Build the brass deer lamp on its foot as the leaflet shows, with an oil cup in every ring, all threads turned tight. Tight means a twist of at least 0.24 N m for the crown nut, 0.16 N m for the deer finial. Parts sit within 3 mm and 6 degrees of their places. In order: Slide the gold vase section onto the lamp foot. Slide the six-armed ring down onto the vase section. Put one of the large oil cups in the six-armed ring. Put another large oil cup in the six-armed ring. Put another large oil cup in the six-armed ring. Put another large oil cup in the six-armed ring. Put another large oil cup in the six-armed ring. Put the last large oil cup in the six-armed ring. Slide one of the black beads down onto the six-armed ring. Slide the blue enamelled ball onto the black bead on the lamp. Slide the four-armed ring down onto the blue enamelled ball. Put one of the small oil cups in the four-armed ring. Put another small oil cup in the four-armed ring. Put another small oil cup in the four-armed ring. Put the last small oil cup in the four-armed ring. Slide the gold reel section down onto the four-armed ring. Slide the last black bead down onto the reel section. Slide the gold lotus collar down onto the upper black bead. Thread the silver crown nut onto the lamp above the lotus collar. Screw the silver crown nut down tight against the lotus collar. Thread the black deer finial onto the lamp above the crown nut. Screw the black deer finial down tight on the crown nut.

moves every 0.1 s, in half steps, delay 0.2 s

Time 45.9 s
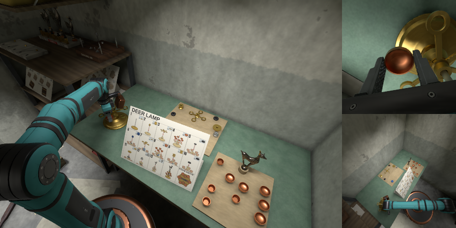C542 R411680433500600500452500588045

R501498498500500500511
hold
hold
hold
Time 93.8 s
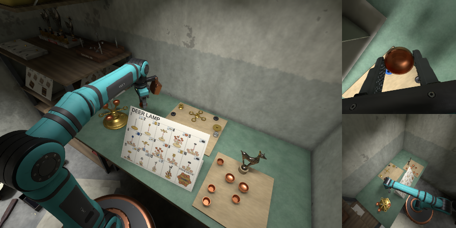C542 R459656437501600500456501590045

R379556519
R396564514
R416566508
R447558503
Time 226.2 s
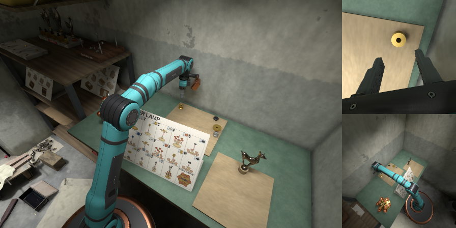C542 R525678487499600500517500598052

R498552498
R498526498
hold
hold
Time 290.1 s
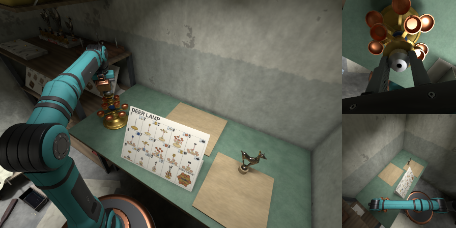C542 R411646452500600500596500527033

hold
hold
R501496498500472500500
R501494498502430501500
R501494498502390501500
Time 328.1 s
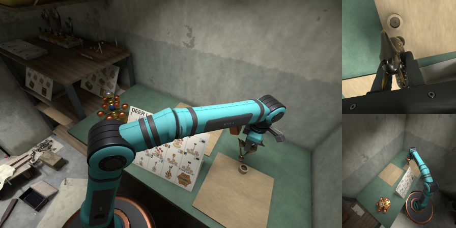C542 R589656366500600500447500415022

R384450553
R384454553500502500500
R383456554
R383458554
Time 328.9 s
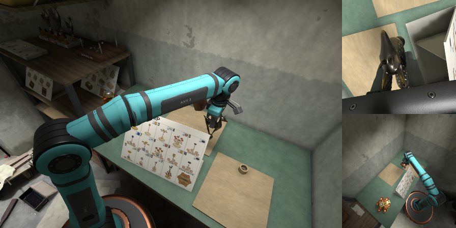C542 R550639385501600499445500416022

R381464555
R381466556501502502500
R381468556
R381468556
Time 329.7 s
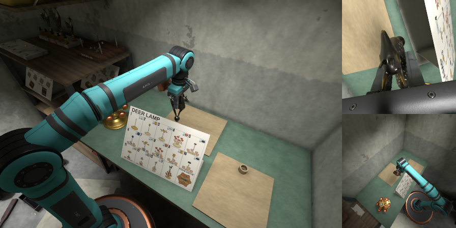C542 R509628405500600500444500417022

R382472558
R379472557
R379472558501502502500
R378474556
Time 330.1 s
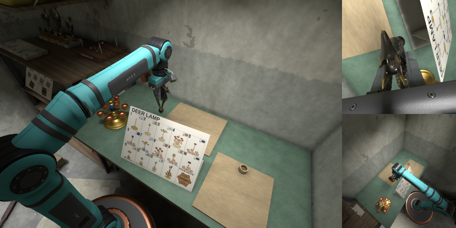C542 R486623416501600499442500418022

R380474556
R380476556501502502500
R380476556
R379478558
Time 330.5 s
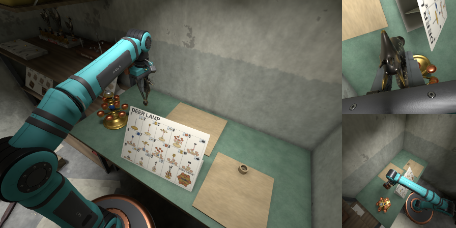C542 R467619425501600500442500419022

R379478558
R379480558
R379482558501502502500
R378484557
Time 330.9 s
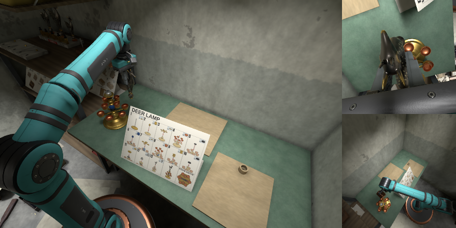C542 R444615436501600500441500419022

R381488557
R391492551
R406498545
R431504531
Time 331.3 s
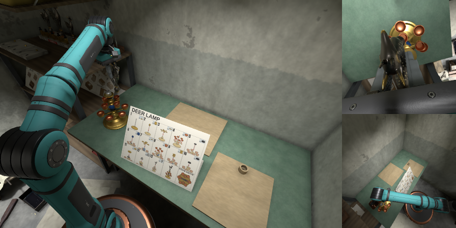C542 R423613446501600500440501420022

R455508521
R478508511
hold
hold
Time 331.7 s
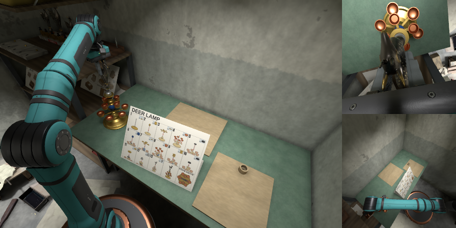C542 R411614452501600500440500420022

hold
hold
R500496497
R502496496
R505496496
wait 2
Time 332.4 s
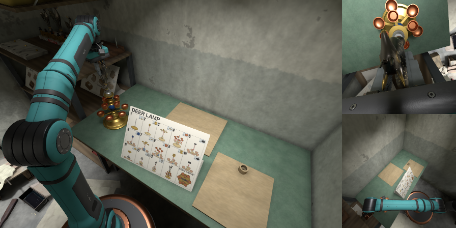C542 R411615452500600500440500420022

hold
hold
R500500497
R500504497
R500508500
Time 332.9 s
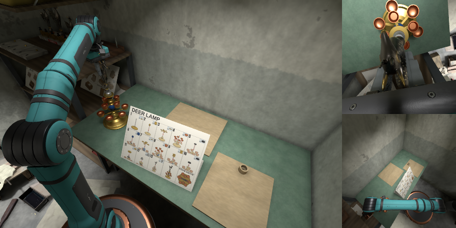C542 R411615452500600500440500420022

R500508500
R500510500
R500510497
R502510496
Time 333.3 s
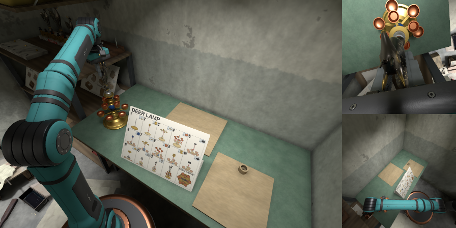C542 R411617452500600500440500420022

R500496497
hold
hold
hold
hold
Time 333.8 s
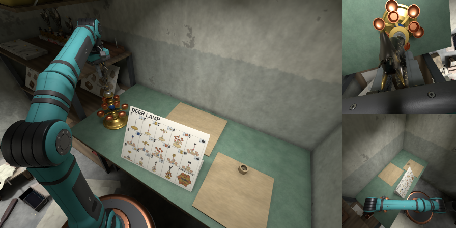C542 R411617452500600500440501420022

hold
hold
R502500499
R502504499
R500506500
hold
R502496499
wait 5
R500496497500546500500
R500498497500590500500
R499498496500626500500
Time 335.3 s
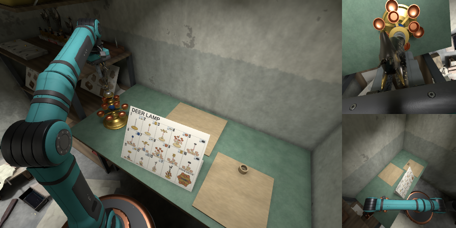C542 R411617452500600500440500420022

R501498496500632500500
R500498496499632502500
R499498496499632502500
R500498496500632502500
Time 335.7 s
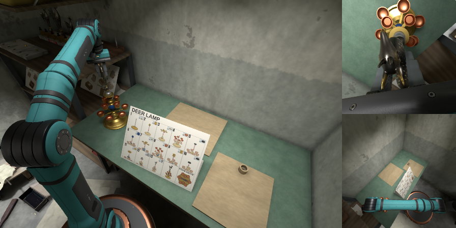C542 R411617452501600500402501480022

R500498496500632502500
R501498496501632502500
R500498496500632500500
R499498496500632500500
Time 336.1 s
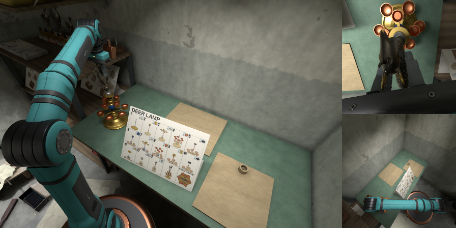C542 R411617452500600500418500557022

R500498497500632500500
R500496496500632500500
R499496496500632500500
R500494496500632500500
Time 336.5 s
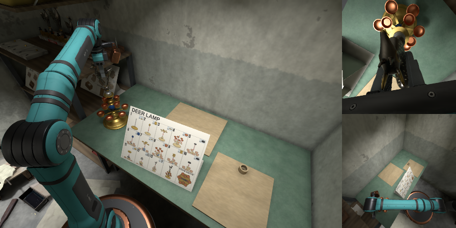C542 R411618452500600500484500599022

R499492496500632500500
R499492496500632500500
R500490496500626500500
R500490497500588500500
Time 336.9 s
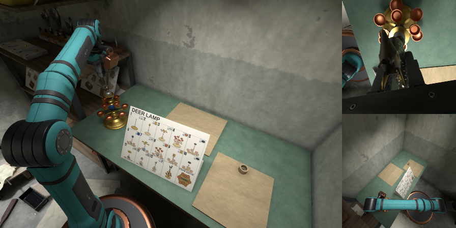C542 R411618452500600500560500580022

hold
R499490497500512500500
hold
hold
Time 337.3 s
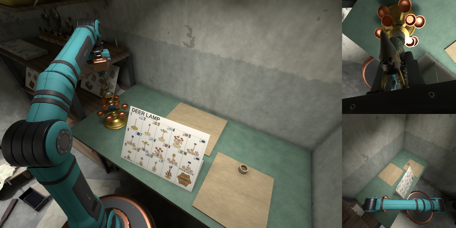C542 R411618452500600499590500543022

R501496498
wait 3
R501498498500500500512
hold
hold
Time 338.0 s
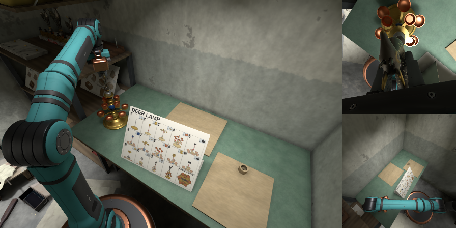C542 R411618452500600499591500542022

hold
hold
R500486496502500501500
R502470492
R501458487
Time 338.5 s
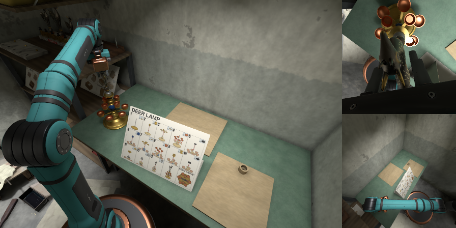C542 R411617452500600499591500542034

R500454485
R487464481500490500500
R472476479500478500466
R458488480500468500500
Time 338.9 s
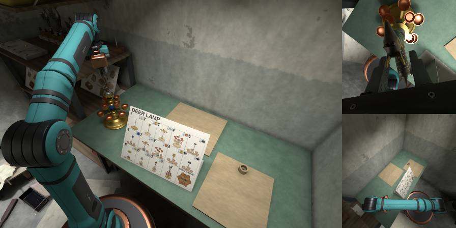C542 R411610450500600500591500542034

R452494489500466500500
R462498494500476500500
R479498498
R494498498500496500500
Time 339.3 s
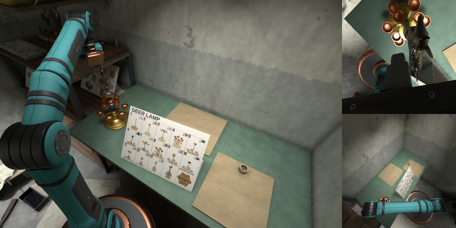C542 R403609448500600500581500558000

hold
hold
R499498514500492500500
R498498533500484500500
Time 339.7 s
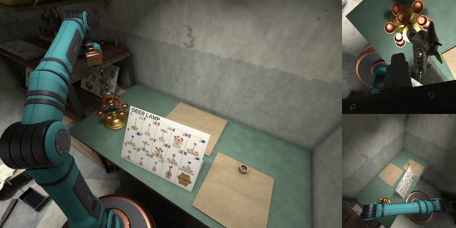C542 R402609448500600500580500560000

R507498553500478500500
R520498560500478500500
R547498552502478501500
R569498537501476501500
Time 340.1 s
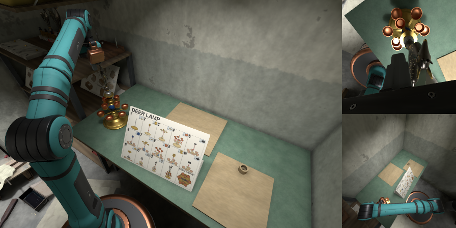C542 R403609456500600499573500568000

R583498504501476501500
R580496472501476499500
R560496438502476499500
R533496420502476499500
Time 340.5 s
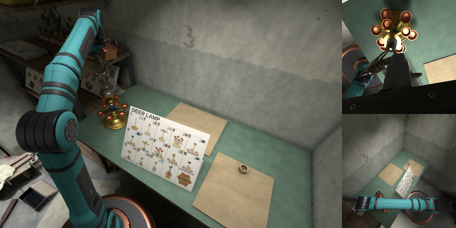C542 R415609459499600500562501578000

R494498418500476500500
R461498425500478500500
R432498453500478500500
R418500483500476500500
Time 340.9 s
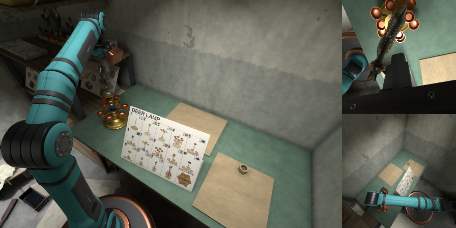C542 R417609446500600500551500586000

R422500524499476498500
R435500554500476500500
R470498575500476500500
R503498581501476502500
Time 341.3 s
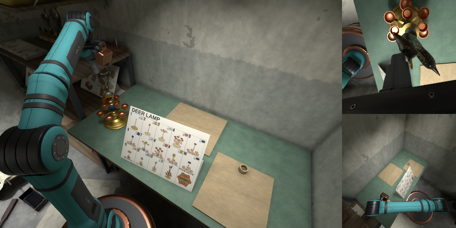C542 R404609447501600500538500593000

R542498568500476500500
R567498546500476500500
R583498508500478500500
R582498474500478500500
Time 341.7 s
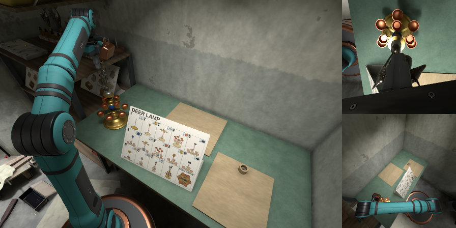C542 R406609459500600500525500597000

R564498442500478500500
R535496421502476500500
R497498416502476500500
R464496421502476500500
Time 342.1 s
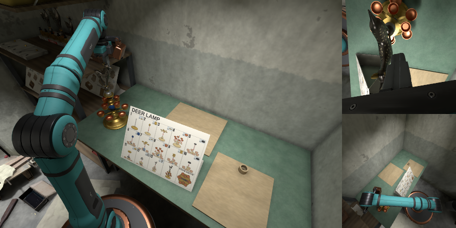C542 R419610455500600499512501599000

R435498450500476500500
R420500482498476500500
R420500521498476500500
R434500551500476500500
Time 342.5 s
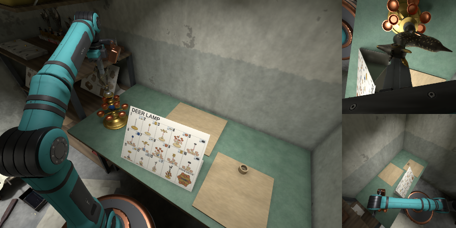C542 R411609443500600500495500600000

R466498573500476500500
R500498581500476500500
R540498569500478500500
R566500548502478502500
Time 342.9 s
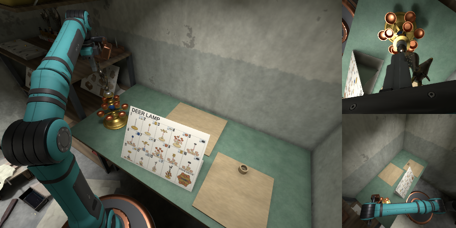C542 R403609454501600500481500598000

R582498511502478500500
R584498479502476501500
R565496445500476500500
R540496423500476500500
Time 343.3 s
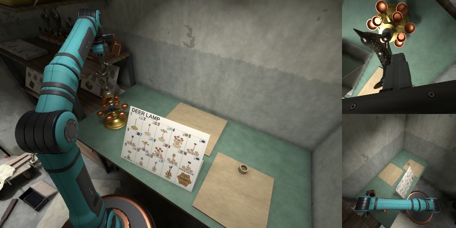C542 R415610460500600500467500594000

R499496414500476500500
R466498422501476498500
R435498447501476498500
R419498478500476500500
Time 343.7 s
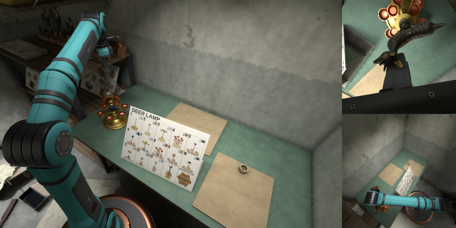C542 R419610448500600500455500589000

R421498517500476500500
R434500549499478502500
R463500574500478500500
R494500580500476500500
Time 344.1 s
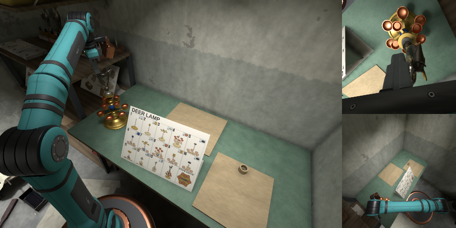C542 R405610447500600500441500581000

R527500569500476500500
R549498551500476500500
R552498529501476501500
R541496509501478501500
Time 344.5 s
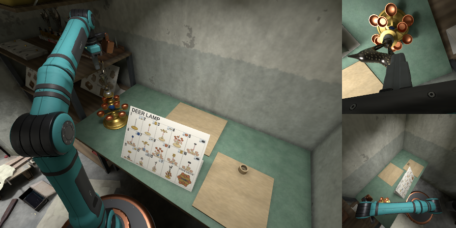C542 R406610460501600500430501572000

R506496489
R475496474500492500500
R468498456
R482498447
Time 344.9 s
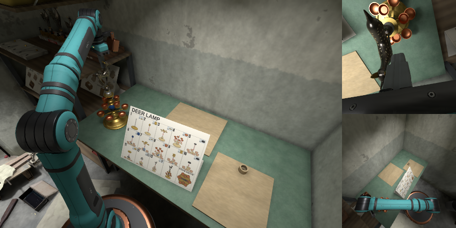C542 R409610460500600500423500564000

R510498450
R525496461500502500540
R525498477500502500540
R514498488500500500538
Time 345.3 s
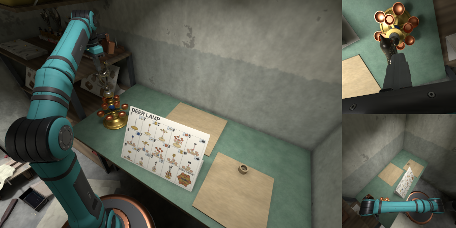C542 R408610452500600500423500564000

hold
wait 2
R503506500
R504514502
R505526503500498500500
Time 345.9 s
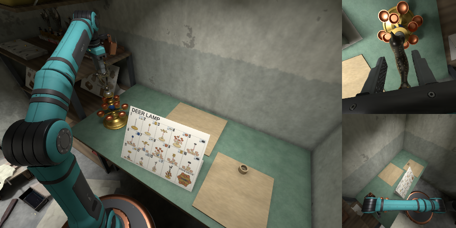C542 R410610451500600500423500564042

R507532505500496500500
R505532503
R503528500
R502518499
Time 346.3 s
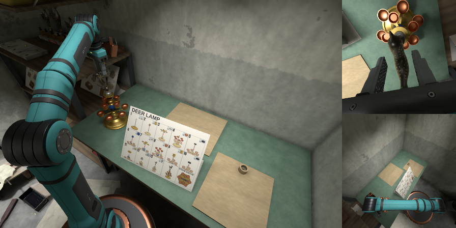C542 R411615452500600500422500563042

R500510497
hold
hold
R500498497
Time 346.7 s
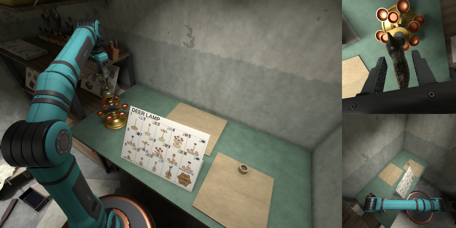C542 R411618452500600500422500563042

R500498497500500500468
hold
hold
hold
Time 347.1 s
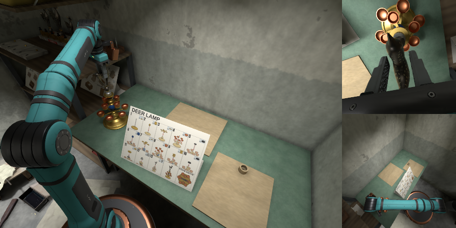C542 R411619452500600500422500563022

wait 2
R500498497500536500500
R500498497500572500500
R500498497500600500500
R501498498500604500500
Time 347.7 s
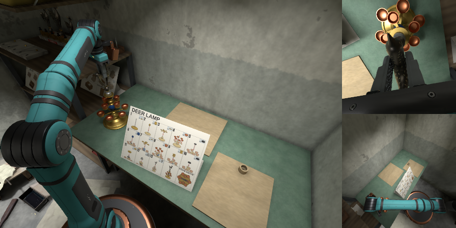C542 R411619452500600500429500570021

R501498498500604500500
R501498498500602500500
R501498496500596500500
R502498496500586500500
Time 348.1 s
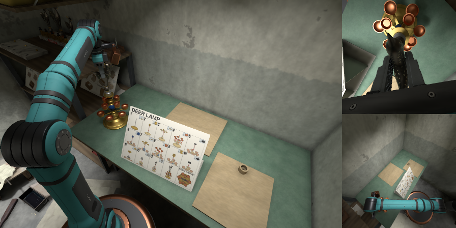C542 R411619452500600500484500599021

R502498498500572500500
R502498498500560500500
R501498497500546500500
R501498497500536500500
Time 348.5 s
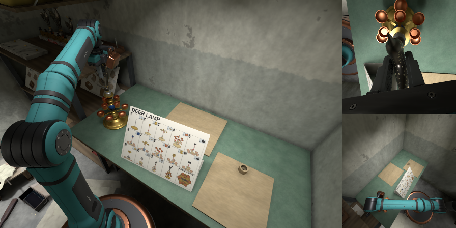C542 R411619452500600500534500594021

R503498496500522500500
hold
hold
hold
